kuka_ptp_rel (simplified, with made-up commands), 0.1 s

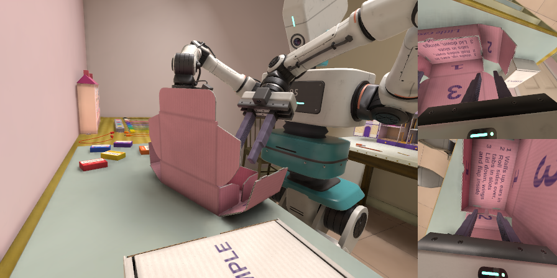R joints 124 26 -123 95 -61 73 -44, 471 -130 888, 1 0 -100, 98 17 1, 57. L joints 124 23 -106 128 -101 88 -63, 437 102 942, 61 17 -77, -25 97 2, 36. Torso joints 250. Base. Camera 767 433 1072, -56 -80 -21, -82 56 6

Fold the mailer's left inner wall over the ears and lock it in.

R: PTP_REL {A1 -0.02, A2 0.10, A3 -0.02, A4 0.02, A5 -0.02, A6 -0.03, A7 -0.07}
R: GRIP(58.0)
L: PTP_REL {A1 -0.09, A2 3.91, A3 1.10, A4 0.00, A5 2.45, A6 -1.45, A7 -3.77}
L: GRIP(50.3)
